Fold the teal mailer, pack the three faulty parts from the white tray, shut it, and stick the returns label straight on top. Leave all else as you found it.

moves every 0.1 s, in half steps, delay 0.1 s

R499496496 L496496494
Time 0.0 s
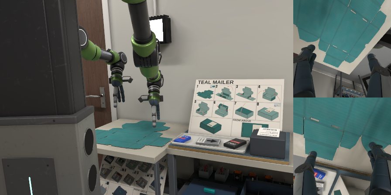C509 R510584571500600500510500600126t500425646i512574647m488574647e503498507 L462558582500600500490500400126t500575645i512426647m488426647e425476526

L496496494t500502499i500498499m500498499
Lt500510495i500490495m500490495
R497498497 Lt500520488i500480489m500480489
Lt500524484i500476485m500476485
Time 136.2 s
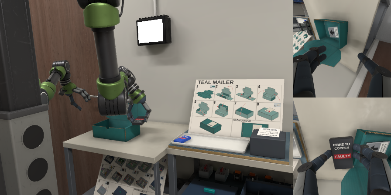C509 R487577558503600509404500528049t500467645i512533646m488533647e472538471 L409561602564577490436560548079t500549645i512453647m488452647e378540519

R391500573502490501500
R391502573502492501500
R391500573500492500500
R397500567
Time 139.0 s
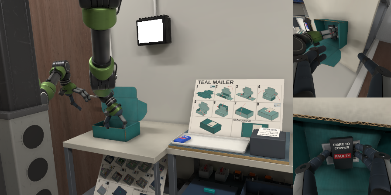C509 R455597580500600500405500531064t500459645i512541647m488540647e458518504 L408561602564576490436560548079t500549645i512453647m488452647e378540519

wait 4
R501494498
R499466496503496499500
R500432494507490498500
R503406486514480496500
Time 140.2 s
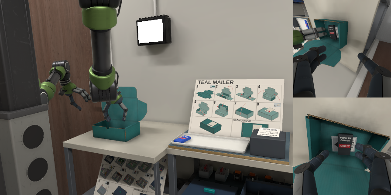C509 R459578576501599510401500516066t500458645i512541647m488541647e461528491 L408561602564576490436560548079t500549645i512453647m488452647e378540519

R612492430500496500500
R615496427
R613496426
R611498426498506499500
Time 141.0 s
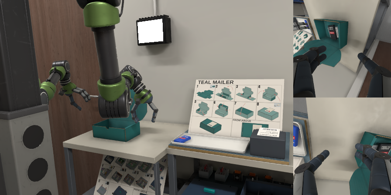C509 R499576551501600509403499525063t500460645i512540647m488540647e474539467 L408561602564576490436560548079t500549645i512453647m488452647e378540519

R607496433496542501500t500503500i500497500
R605496432498538499500t500501500i500499500m500499500
R606496430501536498500t500505499i500496499m500495499
R606496430503536499500t500503500i500497500m500497500
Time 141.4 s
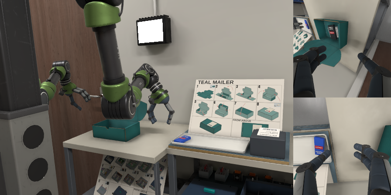C509 R519576539501600506412498548058t500462645i512537647m488537647e478540464 L409561602564576490436560548079t500549645i512453647m488452647e378540519

R600496434503534499500t500505500i500496500m500496500
R570498456501524498500t500500501i500499500m500499500
R533498477t500499500
hold
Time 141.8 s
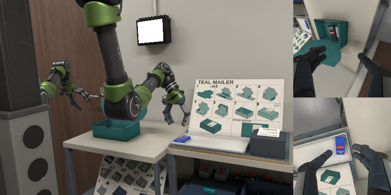C509 R535576529503600507423498563051t500466646i512534646m488534647e482540461 L409561602564577490436560548079t500549645i512453647m488452647e378540519

hold
hold
R522526516495504503500
R544552532492510506500
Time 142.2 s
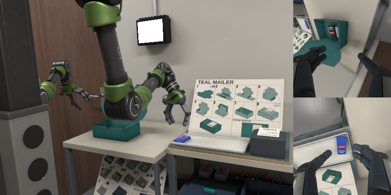C509 R535576529504600507423498564052t500465645i512534646m488534646e482540461 L409561602564576490436560548079t500549645i512453647m488452647e378540519

R554568541489512507500
R547568537492512506500
R530560523495508503500
R513550506
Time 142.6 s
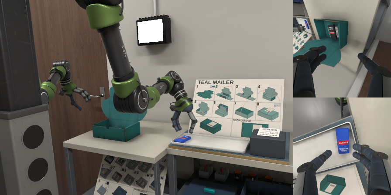C509 R544588536500600500428499569052t500465645i512534646m488534646e488537471 L409561602564577490435560548079t500549645i512453647m488452647e378540519

R501540498
R497532495
R499520497
hold
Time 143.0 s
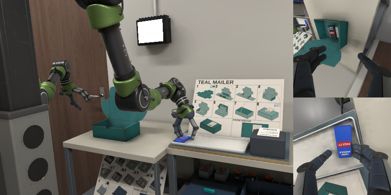C509 R544595536500600500429500570052t500465645i512534646m488534646e490536473 L408561602564576490436560548079t500549645i512453647m488452647e378540519

hold
Rt500504500i500496500m500496500
R498498499t500505500i500495500m500495500
hold
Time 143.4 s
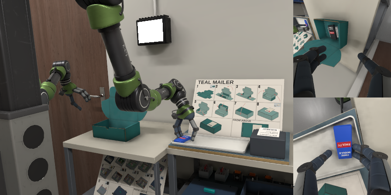C509 R545596537500600500428500570049t500466645i512533646m488532646e490536473 L409561602564577490436560548079t500549645i512453647m488452647e378540519

Ri500498500m500498500
Rt500506499i500495499m500495499
Rt500502500i500499500m500498500
Rt500506499i500496499m500496499
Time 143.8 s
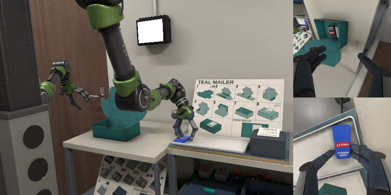C509 R544596537500600500428500570039t500472645i512528646m488528646e490536473 L409561602564577490436560548079t500549645i512453647m488452647e378540519

Rt500499501i500500501m500501501
R498498499t500504500i500497500m500497500
Rt500508498i500493499m500493499
Rt500513496i500490498m500489498
R498500499
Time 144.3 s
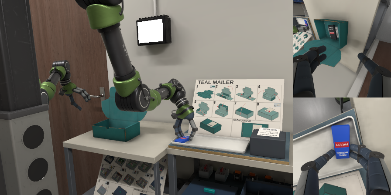C509 R544596537500600500428500570035t500474645i512527646m488526646e490536473 L409561602564577490436560548079t500549645i512453647m488452647e378540519

Rt500512497i500490498m500490498
hold
hold
Rm500490497
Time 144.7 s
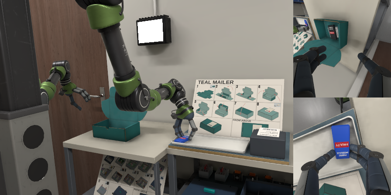C509 R544596537500600500428500570033t500475645i512526646m488525647e490536473 L409561602564577490436560548079t500549645i512453647m488452647e378540519

hold
hold
R499474497
R496450501500498500500
R475428511501492498500
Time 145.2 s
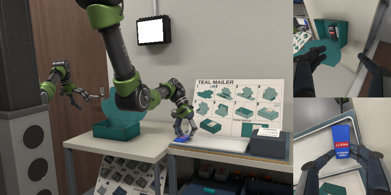C509 R544594537500600500428500570033t500475645i512526646m488525646e490536473 L409561602564577490436560548079t500549645i512453647m488452647e378540519

R451422521503486499500
R426428532505480497500
R410442542507474498500
R396464547507472498500
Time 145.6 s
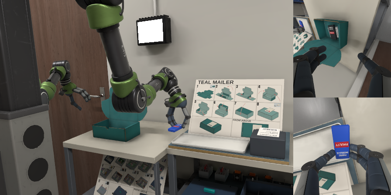C509 R535581542501600502422499563033t500475645i512526646m488525646e487536473 L409561602564577490436560548079t500549645i512453647m488452647e378540519

R390482552507472498500
R385492552505474497500
R385496554505474497500
R385496554504476499500
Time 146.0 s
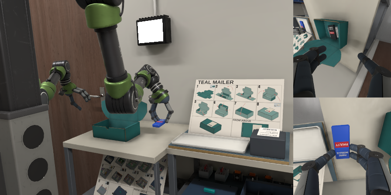C509 R515577551502600506413499548033t500475645i512526646m488525646e480537473 L409561602564577490436560548079t500549645i512453647m488452647e378540519

R385498554504476499500
R388498557504480501500
R389500562502482501500
R391500567500486500500
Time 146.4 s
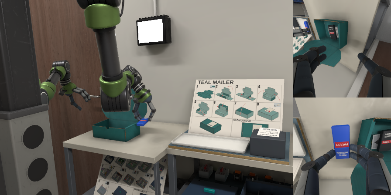C509 R494577562502600509407499536033t500475645i512526646m488525646e474536477 L409561602564577490436560548079t500549645i512453647m488452647e378540519

R393502567500486500500
R394500570500486500500
R394500570503486499500
R394500570504486499500
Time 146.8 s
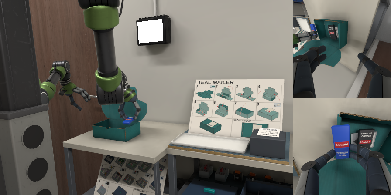C509 R475578575502600508404500527033t500475645i512526646m488525646e468531488 L408561602564577490436560548079t500549645i512453647m488452647e378540519

R401502564504486499500
R433500543502490501500
R468498519502494501500
hold
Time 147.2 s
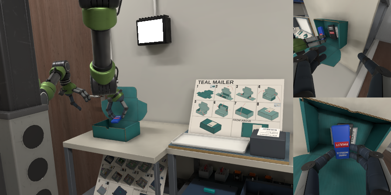C509 R459578586503600510402501520033t500475645i512526647m488525646e460523499 L408561602564576490436560548079t500549645i512453647m488452647e378540519

hold
hold
hold
hold
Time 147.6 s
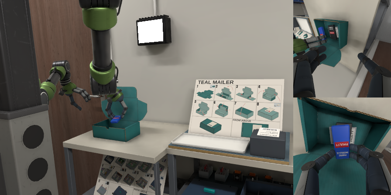C509 R458578586502599510402500519033t500475645i512526646m488525646e459523499 L409561602564577490436560548079t500549645i512453647m488452647e378540519

R502530501493510502500
R505558504486518504500
R505570504484520505500
R505560504486516504500
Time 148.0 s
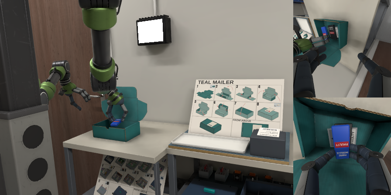C509 R459585586501600505403500526033t500475645i512526647m488525646e459520503 L408561602564576490436560548079t500549645i512453647m488452647e378540519

R502544501
R501530496497504501500t500509498i500492498m500492498
R500516494t500503499i500497499m500497499
Rt500499500i500501500m500501500
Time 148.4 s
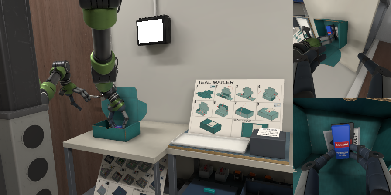C509 R459593587500600500405500531033t500475645i512526646m488525646e459512511 L408561602564576490436560548079t500549645i512453647m488452647e378540519

Rt500498500i500502500m500502500
Rt500497500i500504500m500503500
Rt500496500i500505500m500504500
Rt500493500i500506500m500506500
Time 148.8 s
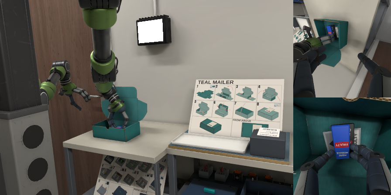C509 R459594587500600500405500531039t500472645i512529647m488528646e459512511 L408561602564576490436560548079t500549645i512453647m488452647e378540519

Ri500504500
hold
hold
Rm500501500
hold
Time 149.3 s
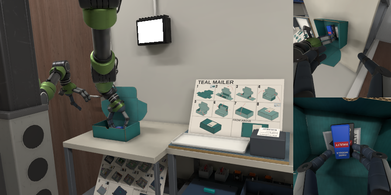C509 R459593587500600500405500531050t500466645i512533646m488533646e459512511 L408561602564576490436560548079t500549645i512453647m488452647e378540519

L503498499502502501500
L517492506506512502500
R501492496 L533484513511522504500t500496500i500503500m500503500
R501470496502496501500 L546478520515530505500
R502444494506492500500 L548478520517532506500t500497500
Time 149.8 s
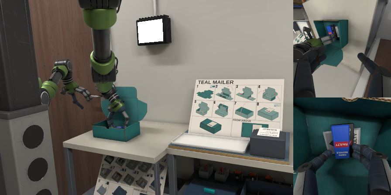C509 R459593587500600500405500531050t500466645i512533646m488533646e459512511 L412559604562578488439557556077t500547645i512454647m488453647e379539520

R499424489511482497500 L547478522519532506500t500496500i500503500m500503500
R501416479518474498500 L546478520519532506500i500503500m500503500
R513416460520472503500 L548476520517532506500t500495500i500505500m500505500
R531416441521476511500t500495500i500505500m500505500 L548476520517532506500t500496500i500505500m500505500
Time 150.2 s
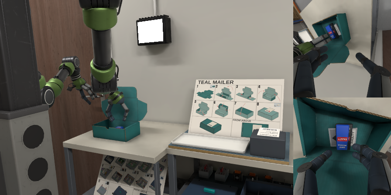C509 R459580585500600508402499520050t500466645i512533646m488533646e460521501 L420556608556582485450547573069t500543645i512457647m488457647e382538525

R547418429520480517500t500494500i500506500 L547478522517532506500t500496500i500503500m500502500
R558420429520480522500i500505500m500505500 L546480520517532506500t500499500i500502500m500502500
R572428442520482523500 L532484513512522502500
R585438461519482525500
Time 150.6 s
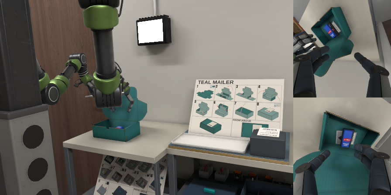C509 R467565574488597520401486506060t500461645i512538646m488538646e466533484 L428552612549585483465538586062t500540645i512461647m488460647e386535531

R599448487519480525500
R609456507519480525500 L501498498
R618460519520482523500
R614464519520484523500
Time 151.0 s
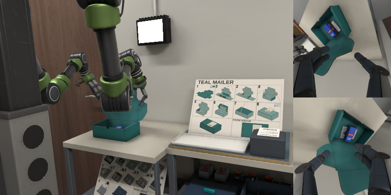C509 R484556572469591529405471491061t500460645i512538646m488539646e475536476 L429552613549585483467537587062t500540645i512461647m488461647e386535532

R580476512514488515500
R539488503
R509494499
hold
